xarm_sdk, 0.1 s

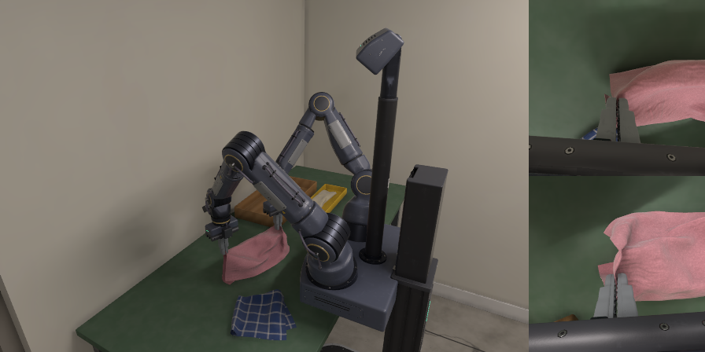R 369 -68 138, 0 -1 -100, 37 93 0, 2. L 465 171 139, 1 0 -100, -37 -93 0, 2. Base. Camera -254 1048 922, 48 -78 -40, -86 -51 -4
right.set_servo_cartesian([369.5, -68.3, 138.3, -179.8, 0.2, 158.4])
right.set_gripper_position(14)
left.set_servo_cartesian([464.5, 170.5, 138.5, -180.0, -0.4, -21.7])
left.set_gripper_position(14)
base.move(0.0, 0.0, 0.0)

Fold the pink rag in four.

right.set_servo_cartesian([356.3, -63.4, 163.1, -179.8, 0.2, 156.8])
right.set_gripper_position(0)
left.set_servo_cartesian([457.7, 171.9, 164.0, -179.9, -0.1, -23.2])
left.set_gripper_position(0)
